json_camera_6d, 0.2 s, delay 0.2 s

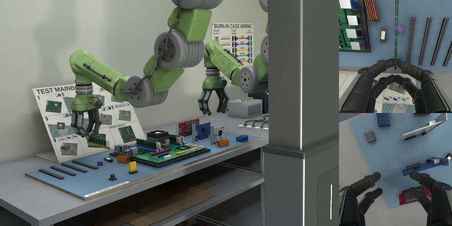R 190 -10 1720, 4 99 16, -87 12 -47, 56, tips 19 -36 146, 18 36 147, -18 36 147, -18 -36 147. L -290 77 1419, 1 97 26, -71 18 -68, 0, tips 19 6 147, 18 -7 147, -18 -6 145, -18 5 145. Base. Camera 1258, -4 -99 -16
{"right": {"position": [0.190, -0.010, 1.720], "rotation": [0.484, 0.120, -0.867, -0.874, 0.115, -0.472], "gripper": 0.056, "thumb": [0.019, -0.036, 0.146], "index": [0.018, 0.036, 0.147], "middle": [-0.018, 0.036, 0.147], "ring": [-0.018, -0.036, 0.147]}, "left": {"position": [-0.290, 0.077, 1.419], "rotation": [0.708, 0.177, -0.684, -0.706, 0.185, -0.683], "gripper": 0.000, "thumb": [0.019, 0.006, 0.147], "index": [0.018, -0.007, 0.147], "middle": [-0.018, -0.006, 0.145], "ring": [-0.018, 0.005, 0.145]}, "base": [0.000, 0.000, 0.000]}

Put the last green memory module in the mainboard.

{"right": {"position": [0.190, -0.010, 1.720], "rotation": [0.484, 0.121, -0.867, -0.874, 0.114, -0.472], "gripper": 0.056, "thumb": [0.019, -0.036, 0.146], "index": [0.018, 0.036, 0.147], "middle": [-0.018, 0.036, 0.147], "ring": [-0.018, -0.036, 0.147]}, "left": {"position": [-0.197, 0.065, 1.485], "rotation": [0.707, 0.165, -0.688, -0.707, 0.219, -0.673], "gripper": 0.000, "thumb": [0.019, -0.012, 0.137], "index": [0.018, 0.019, 0.131], "middle": [-0.018, 0.017, 0.132], "ring": [-0.018, -0.018, 0.132]}, "base": [0.000, 0.000, 0.000]}
